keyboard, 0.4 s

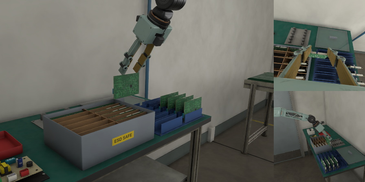R -23 158 1047, -42 81 41, 70 0 71, 74. Base. Camera 1160, 1 24 97, 100 -2 0

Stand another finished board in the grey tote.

> a62 s71 j1 x10
